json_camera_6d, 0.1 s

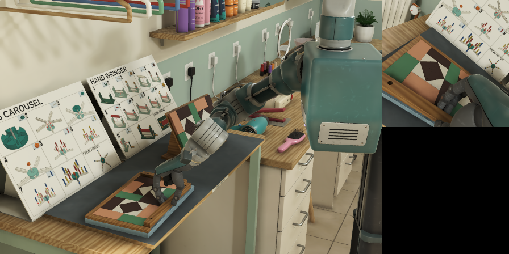R -60 194 1454, -3 95 32, -91 -16 37, 15, tips 15 31 124, 24 60 125, 7 60 125, -10 42 56, -22 42 51. Base. Camera 1609, 1 -94 -34
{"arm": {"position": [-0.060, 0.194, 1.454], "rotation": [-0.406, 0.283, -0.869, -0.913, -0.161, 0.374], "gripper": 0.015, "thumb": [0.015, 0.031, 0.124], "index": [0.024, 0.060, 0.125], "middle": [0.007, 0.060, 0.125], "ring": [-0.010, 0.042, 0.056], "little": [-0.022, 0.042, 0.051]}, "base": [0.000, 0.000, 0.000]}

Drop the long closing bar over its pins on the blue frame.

{"arm": {"position": [-0.060, 0.194, 1.454], "rotation": [-0.406, 0.283, -0.869, -0.913, -0.161, 0.374], "gripper": 0.017, "thumb": [0.015, 0.031, 0.124], "index": [0.024, 0.062, 0.125], "middle": [0.007, 0.062, 0.125], "ring": [-0.010, 0.043, 0.056], "little": [-0.021, 0.041, 0.051]}, "base": [0.000, 0.000, 0.000]}
